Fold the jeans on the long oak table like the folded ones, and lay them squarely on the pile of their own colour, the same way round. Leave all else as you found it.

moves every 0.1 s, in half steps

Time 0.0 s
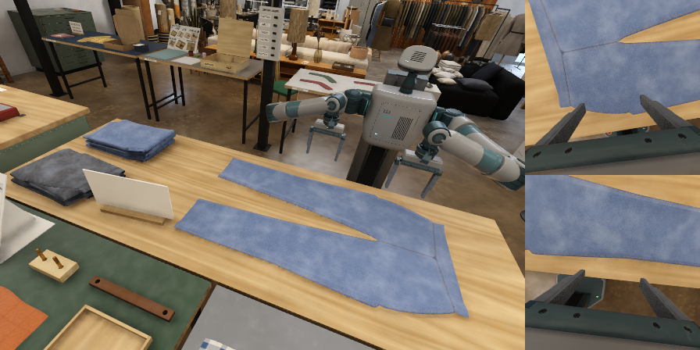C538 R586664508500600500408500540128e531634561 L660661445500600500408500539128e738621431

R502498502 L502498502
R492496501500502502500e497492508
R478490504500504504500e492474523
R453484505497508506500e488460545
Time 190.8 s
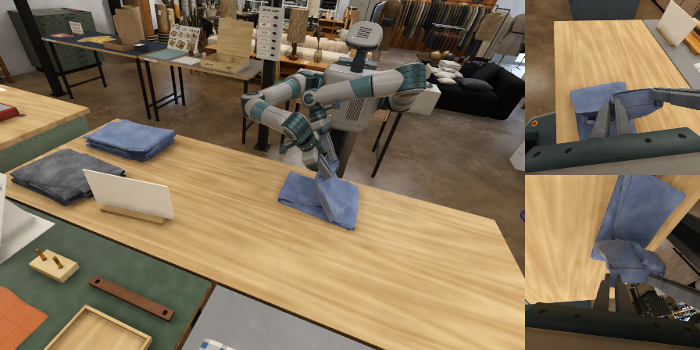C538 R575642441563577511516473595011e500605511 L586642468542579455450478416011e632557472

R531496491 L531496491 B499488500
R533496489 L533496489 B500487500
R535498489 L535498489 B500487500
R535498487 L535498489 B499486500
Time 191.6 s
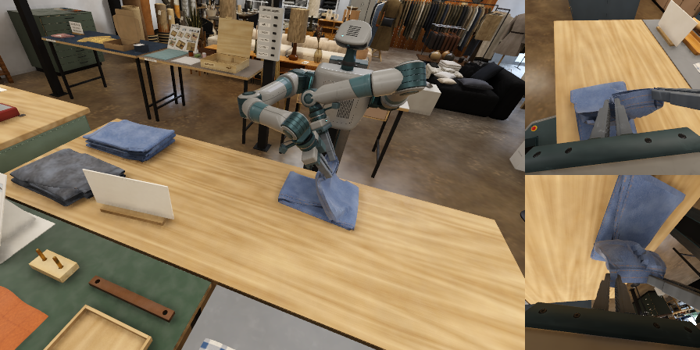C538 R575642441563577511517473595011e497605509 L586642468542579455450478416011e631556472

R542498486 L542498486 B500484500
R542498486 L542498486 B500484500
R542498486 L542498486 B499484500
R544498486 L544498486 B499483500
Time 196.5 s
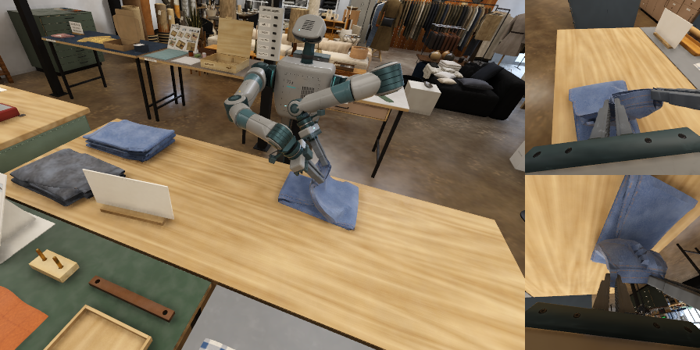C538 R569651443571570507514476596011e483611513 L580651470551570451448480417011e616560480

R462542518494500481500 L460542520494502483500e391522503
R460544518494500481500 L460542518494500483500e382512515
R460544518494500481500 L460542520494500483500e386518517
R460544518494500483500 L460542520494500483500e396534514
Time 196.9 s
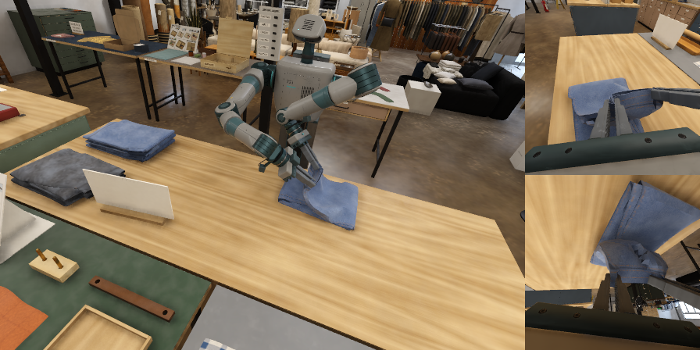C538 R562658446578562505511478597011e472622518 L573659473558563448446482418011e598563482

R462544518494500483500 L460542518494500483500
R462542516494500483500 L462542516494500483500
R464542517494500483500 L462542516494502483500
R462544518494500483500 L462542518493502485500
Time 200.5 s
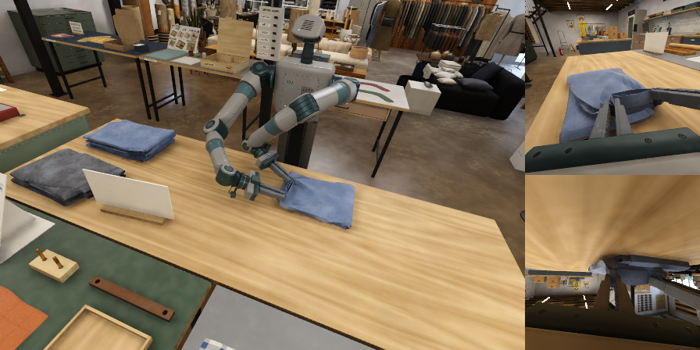C538 R537685455594535498506488599010e455655539 L548685483573535442441490420011e552599497

R489508507 L487508507
L491504505500500500500
hold
hold
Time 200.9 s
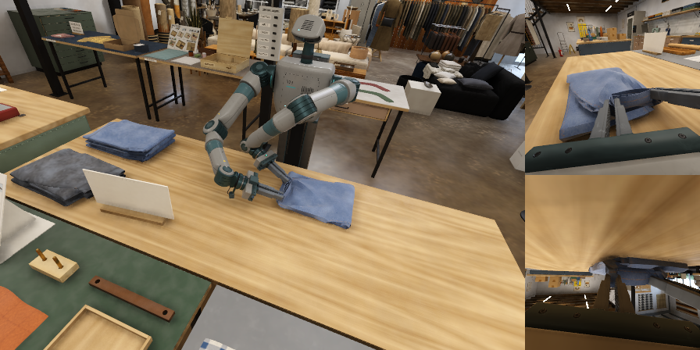C538 R536686456594534498507488599010e454656540 L547686483574534441441490420011e550601499

L502500502
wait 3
R500498502
hold
hold
R496498496498500500540 L501498508500500500540
R495498491498498500540 L503498514500500500540
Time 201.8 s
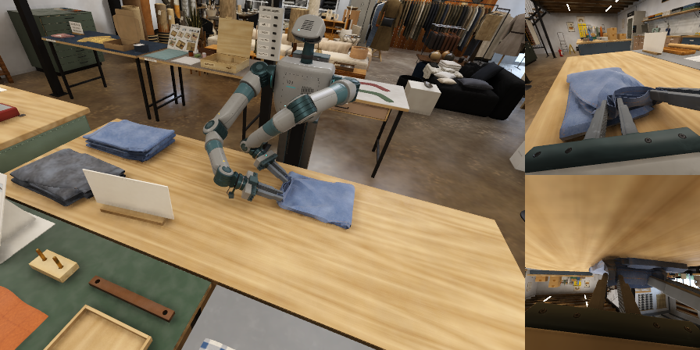C538 R535686456594534498507489599037e454656540 L547686484574534441441490420037e550601499

R489498485498498498540 L504498522500500500540
R488498481500498500520 L505498527500500502520
R482496480 L501498530
R478494482500500504500 L495496532500498504500
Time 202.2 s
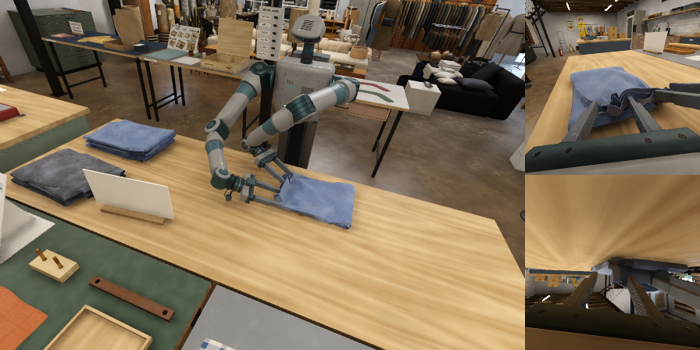C538 R533686452594533499505489599070e457654538 L547686488573535441441490420071e549601499

R471494489499502506500 L487492531501496506500
R468492497501502510500 L479490528503496510500
R465488505501504512500 L474488524505498513500
R465484511502504516500 L470486521507498515500
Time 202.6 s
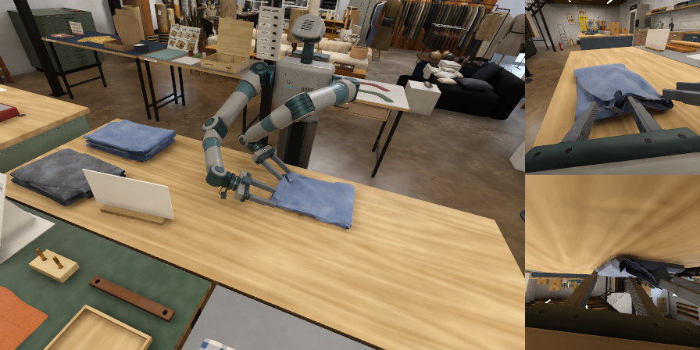C538 R527685452592538498507489599070e455651537 L543685492572540443443488419071e548600500

R466484515506506519500 L470482519508498517500
R468480517510508521500 L470480517512500517500
R470476515514510523500 L473476513514502517500
R475472514516510524500 L477472514519504516500
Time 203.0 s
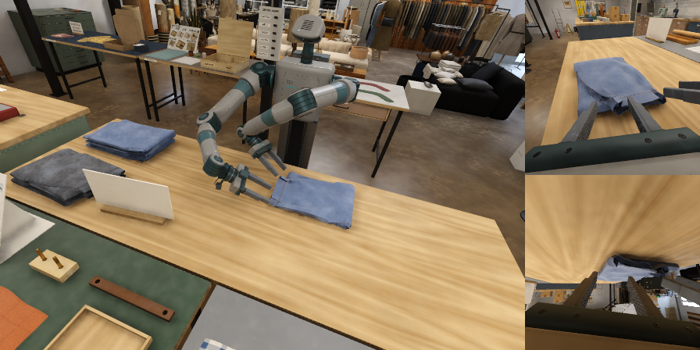C538 R522682454587549496514484598070e447646540 L538682495568550446444489418071e549595500

R479470514518510526500 L481470514521504516500
R481468512520512526500 L483468512521506516500
R483466512520514526500 L485468511521506516500
R485470511520514524500 L487470511521508516500
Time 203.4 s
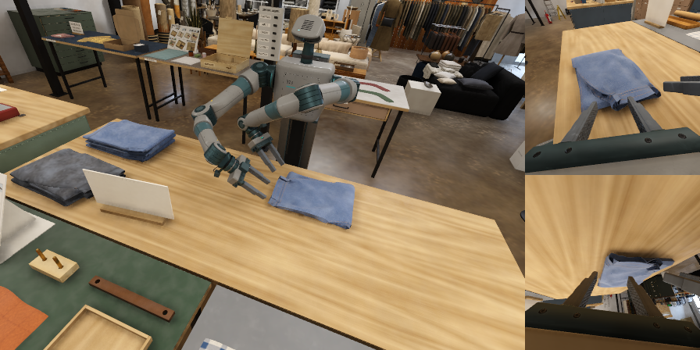C538 R518677456579562496524476594070e442637540 L534677497561562451442493419071e554588496

R489474509516512520500 L491474509517506512500
R495480508513508515500 L493480507513506509500
R498486504
R500492504504502504500 L500494504
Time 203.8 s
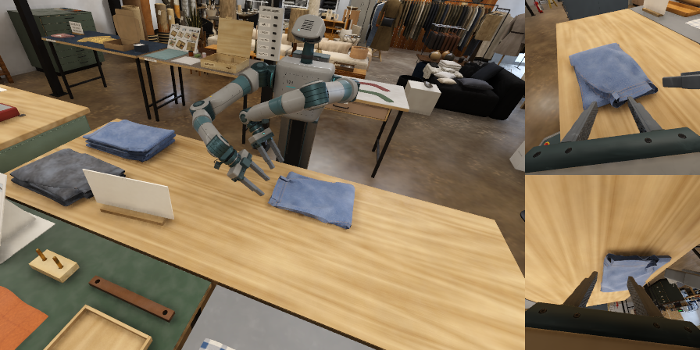C538 R517674457573568497530472591070e440631539 L533674498556569454439496421071e559584494

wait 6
R504498500 L504498500
hold
hold
hold
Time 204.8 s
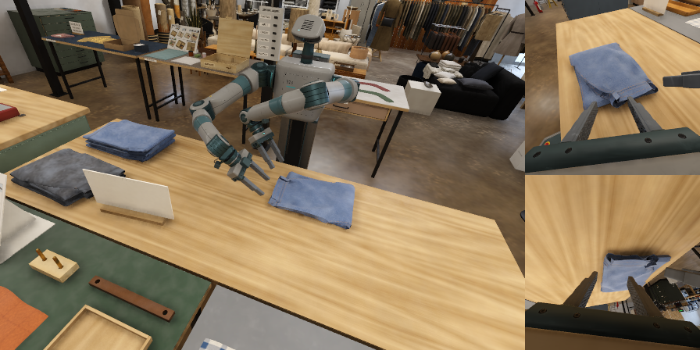C538 R517674456573568497530471591070e440630539 L533674498556569454439496421071e559584493

hold
R501498508510510499497 L500500502509510493497
R501500514520522498500 L496502504518520484500
R498504518526530497500 L494504503524526478500
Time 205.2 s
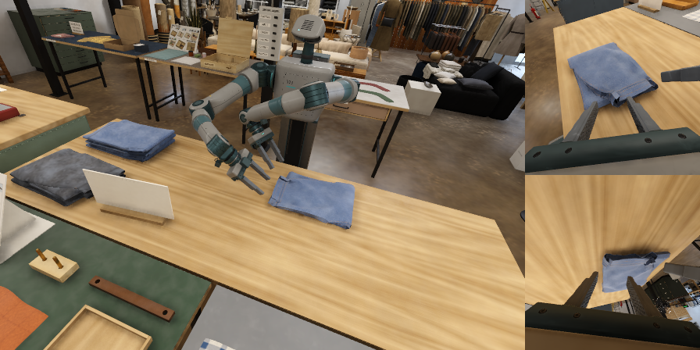C538 R517674458573568497536465586067e439630540 L532674498557568454434504425068e559585494

R498504518529532495500e480498518 L494504503526528476500
R500506518529532495500 L494506501524528476500
R500504516529530495500 L496506502524528476500
R502506518529530495500 L496506502524526476500
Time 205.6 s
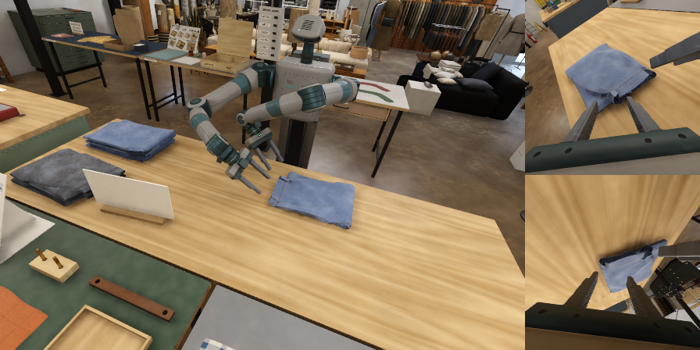C538 R516675460575566494549451572067e436630543 L531675498559567455425524438068e557587494

R502506518527530493500 L496506502524526476500
R504508518527530493500 L498508500524524476500
R504506517527530493500 L498508500524524476500
R506506517527528493500 L500508500524524476500
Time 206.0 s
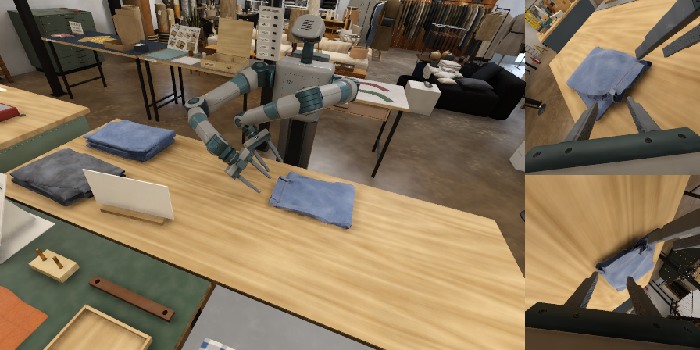C538 R516677463576564491558439554067e433631547 L530677498562565456422543454068e555591495

R504508517525526492500 L500508500524524478500
R507508515525526492500 L500508500524522478500
R507510515525526492500 L500510500524522478500
R509510515525526492500 L500510498524520478500
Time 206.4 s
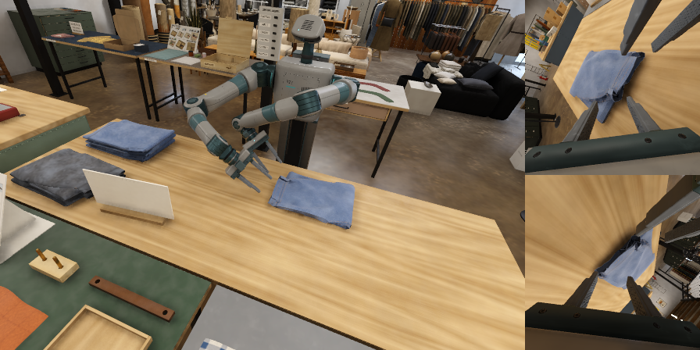C538 R517678465578562489562429535067e430632550 L530678498565563457424558471068e554594496

R506510517525528492500 L502510498526522478500
R510510517527528491500 L504512498526522476500
R510512517527528491500 L504512498528522477500
R512514517527528489500 L506514499529522475500
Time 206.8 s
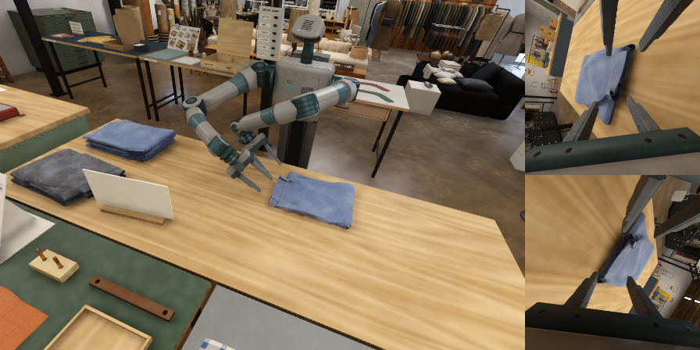C538 R518680468579560486562422513067e428633553 L530681497568560458431571490068e552597497

R513514515527528489500 L506514497528522477500
R515514515527528489500 L506516497526520476500
R515514515525526488500 L506516497526518478500
R515514514521522490500 L508516497522516480500
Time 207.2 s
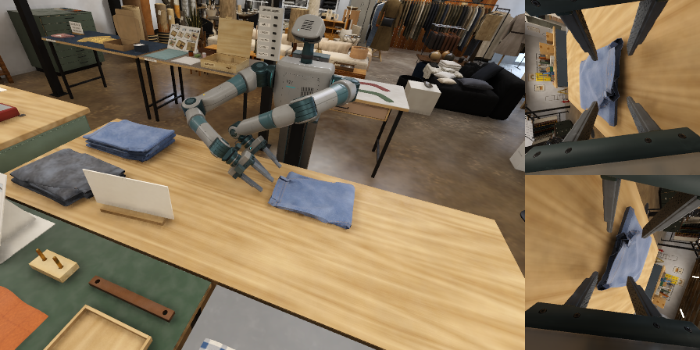C538 R520683470580557483557418494067e426634556 L531683497571558459440579507068e551601497

R513514511517518490500 L508514497520514484500
R513514507513514491500 L510514497513510487500
R514512505511510493500 L511512495509506491500
R516512502 L515512495505504492500
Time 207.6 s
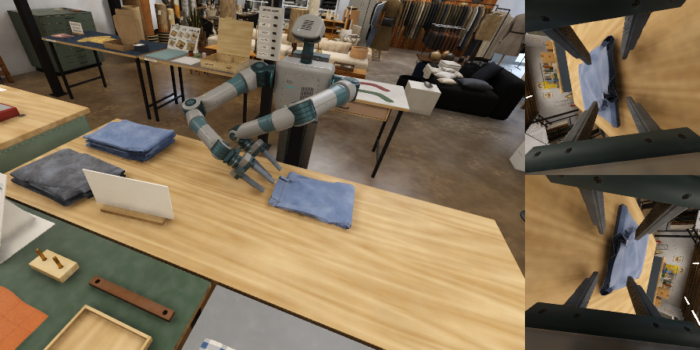C538 R522686471582554480551416481067e426637558 L532686496573555460448583519068e551604498

R518510498502502496500 L517510496
R523510494 L523510494
R525508492498500498500 L525508492500500498500
R527506493 L527508493
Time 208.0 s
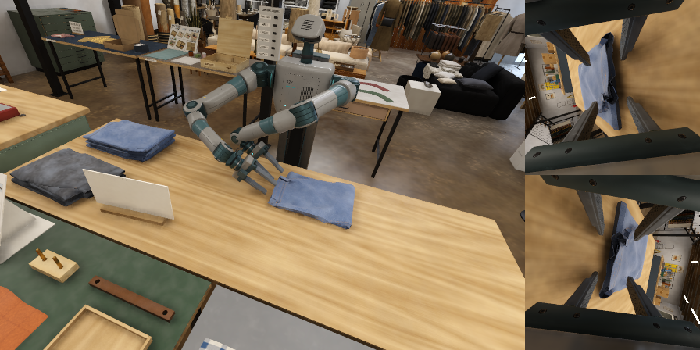C538 R525688470582553480550415480067e428639556 L535688494574554460450584520068e552606497

R527506493 L527506493
R527502493 L527502493
R525500492 L525500492
R525498492 L525498492
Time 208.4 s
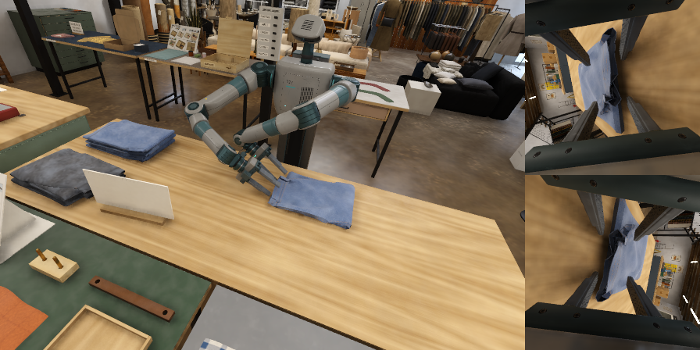C538 R529688468582553480550415481067e430640554 L539689493574554460450584520068e555606494

R525498492 L525498494
R525498492 L525498492
R523498492 L525498492
R523498494 L523500492
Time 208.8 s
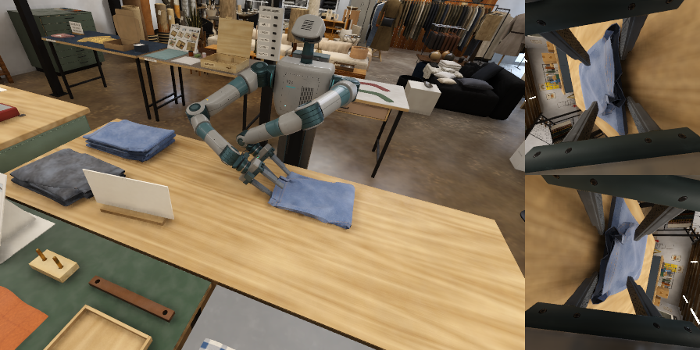C538 R533688467582553480550415481067e432640551 L543689492574554460450584520068e558605492

R523498494 L523500494
R525498494 L523498494
R523498494 L523498494
R517498496 L517498496
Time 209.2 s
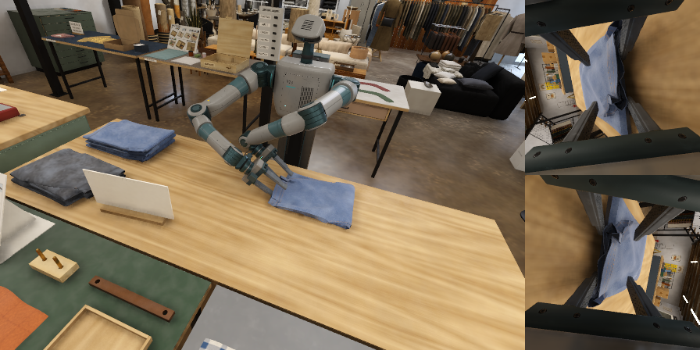C538 R536688466582553480550415481067e434640549 L546689490574554460450584520068e560604490

hold
hold
hold
R504500500500502504500 L504498500500500502500
R506500501501502508500e502494496 L506500499499500506500e506488497
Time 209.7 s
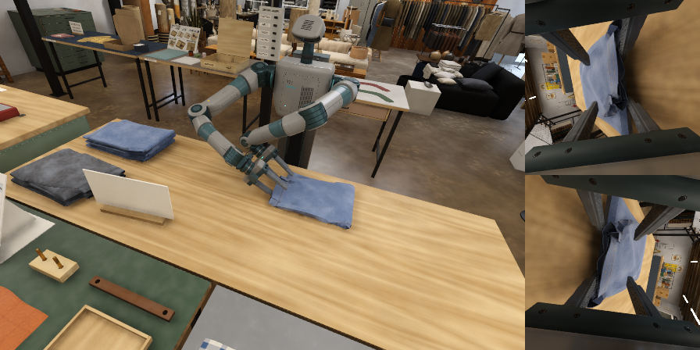C538 R537689465582553480550416481067e434640549 L547689490574554460450584520068e561604490

R508502499505502513500e508468477 L506500499503500514500e513468493
R508502499506500519500 L508502499506500519500e521454488
R510504499510500523500 L508502499510500525500e536454479
R510504499511500527500 L510504499511500527500e549464473
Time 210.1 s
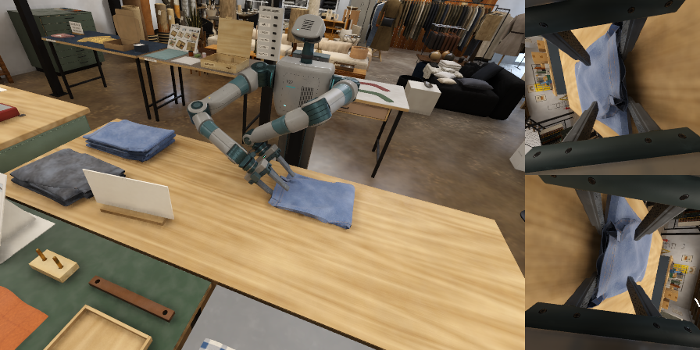C538 R538689465577561481557421478067e436633544 L547689490569561461443579522068e564598488

R510506499511500529500 L510506499511500529500e559474468
R508506499511500531500 L510506499511500529500e566478466
R506506499511500531500 L510506499511498529500
R506506499511500531500 L508506499511498529500
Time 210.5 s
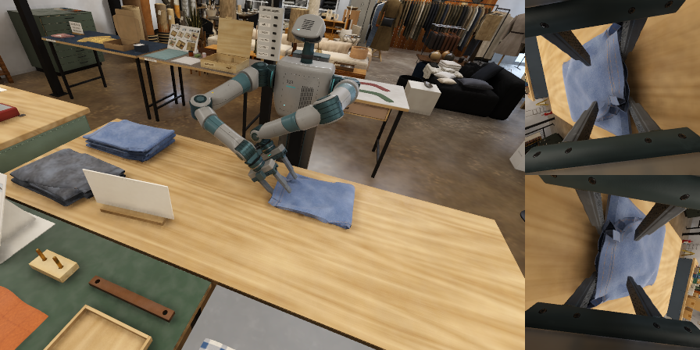C538 R539691465566574486569433473067e440622537 L549690489558574466431567527068e574593483

R506506499511500531500 L508506499511500529500
R506506499511500531500 L508506499511500531500e582506468
R506506499511500531500 L508508499511500531500e590512467
R506506499511500531500 L508508499511500529500
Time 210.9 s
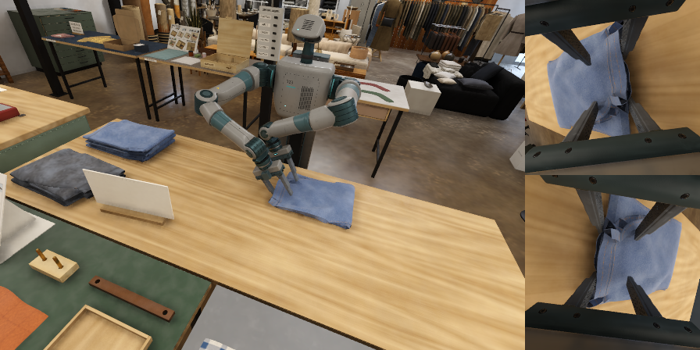C538 R540692464552585491579448469067e448614530 L550692489544585471420552531068e587593477

R506508499511500531500 L506508499511500529500
R506508501511500531500 L504508500511500529500
R504508500509500529500 L504508500511500527500
R504506502510500525500 L504508502512500525500
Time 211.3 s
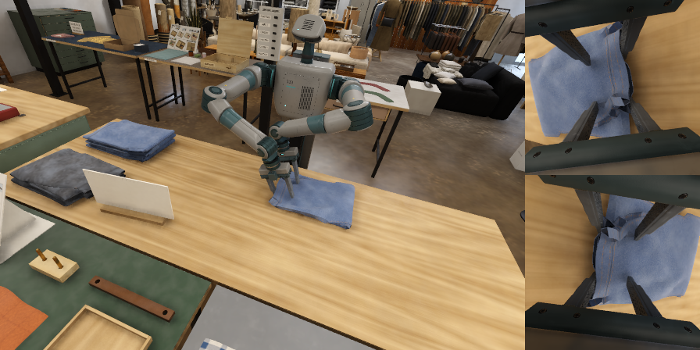C538 R541694464537593497587465466067e458607523 L550693488529593477413536534068e600594474

R502504500508500521500 L504506500508500521500
R502504502506500517500 L504504500506500517500
L502502500
hold
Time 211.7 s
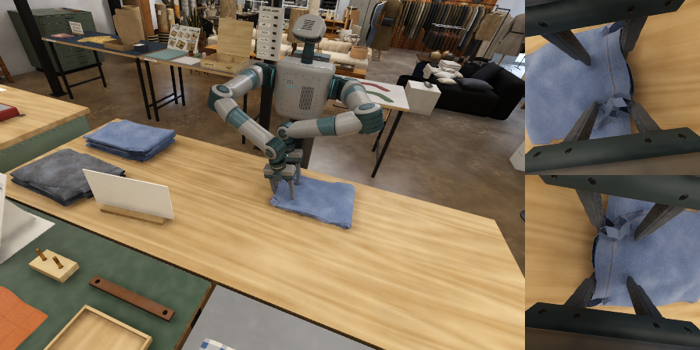C538 R541695464527596501590475465067e464604520 L551694488519596481410525535068e609595472

hold
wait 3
R500498502 L500500502
hold
hold
